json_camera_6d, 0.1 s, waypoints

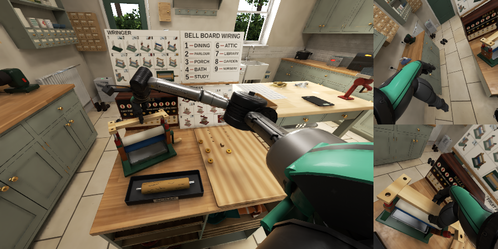R -216 -27 574, -2 84 54, -52 -48 71, 31, tips 15 22 124, 24 68 125, 6 67 125, -10 43 56, -22 42 51. L -495 -10 118, -1 81 59, 49 52 -70, 96, tips 15 12 123, 21 -106 124, 4 -106 125, -13 -107 122, -28 -104 102. Base. Head -29 35. Camera 574, 1 -81 -59
{"right": {"position": [-0.216, -0.027, 0.574], "rotation": [-0.856, 0.266, -0.443, -0.516, -0.476, 0.712], "gripper": 0.031, "thumb": [0.015, 0.022, 0.124], "index": [0.024, 0.068, 0.125], "middle": [0.006, 0.067, 0.125], "ring": [-0.010, 0.043, 0.056], "little": [-0.022, 0.042, 0.051]}, "left": {"position": [-0.495, -0.010, 0.118], "rotation": [0.872, -0.281, 0.401, 0.489, 0.520, -0.700], "gripper": 0.096, "thumb": [0.015, 0.012, 0.123], "index": [0.021, -0.106, 0.124], "middle": [0.004, -0.106, 0.125], "ring": [-0.013, -0.107, 0.122], "little": [-0.028, -0.104, 0.102]}, "base": [0.000, 0.000, 0.000], "head": [-0.512, 0.609]}

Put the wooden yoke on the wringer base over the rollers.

{"right": {"position": [-0.217, -0.021, 0.579], "rotation": [-0.856, 0.266, -0.443, -0.516, -0.476, 0.713], "gripper": 0.016, "thumb": [0.017, 0.043, 0.119], "index": [0.022, 0.057, 0.123], "middle": [0.006, 0.057, 0.122], "ring": [-0.010, 0.044, 0.055], "little": [-0.021, 0.042, 0.051]}, "left": {"position": [-0.494, -0.010, 0.118], "rotation": [0.871, -0.281, 0.402, 0.490, 0.522, -0.698], "gripper": 0.096, "thumb": [0.015, 0.012, 0.123], "index": [0.021, -0.106, 0.124], "middle": [0.004, -0.106, 0.125], "ring": [-0.013, -0.107, 0.122], "little": [-0.028, -0.104, 0.102]}, "base": [0.000, 0.000, 0.001], "head": [-0.503, 0.609]}
